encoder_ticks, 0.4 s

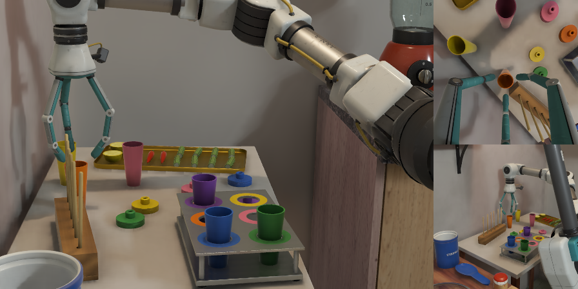R joints -25 122 43 64 -67 95 72, 641 -500 913, 0 0 -100, -26 97 0, 56, tips 0 -35 200, 29 17 199, -29 17 199. Torso joints 132. Camera 657 807 1301, -20 -94 -28, -98 21 1
1767,3439,2534,2778,1281,3134,2872,56,0,-35,200,29,17,199,-29,17,199,132

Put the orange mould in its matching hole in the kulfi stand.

1753,3431,2527,2793,1280,3108,2878,56,0,-33,200,28,16,199,-29,17,199,132
